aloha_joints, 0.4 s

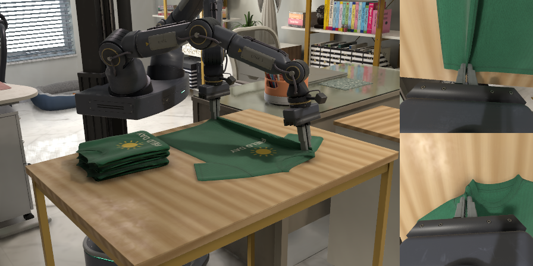R joints 0 79 -22 30 -4 59 28, 731 -268 32, 19 -10 -98, -50 -87 -1, 4. L joints -35 58 3 107 -38 34 42, 357 -52 33, 1 1 -100, -50 -87 -1, 4. Torso joints 542. Base. Camera 958 -1603 531, -37 87 -32, 92 38 -3
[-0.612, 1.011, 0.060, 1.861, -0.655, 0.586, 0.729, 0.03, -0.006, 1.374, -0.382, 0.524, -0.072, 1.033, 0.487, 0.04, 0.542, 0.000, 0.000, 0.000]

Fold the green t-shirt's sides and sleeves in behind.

[-0.607, 0.916, 0.091, 1.877, -0.621, 0.677, 0.694, 0.00, -0.044, 1.288, -0.380, 0.604, -0.071, 1.023, 0.497, 0.00, 0.542, 0.000, 0.000, 0.000]
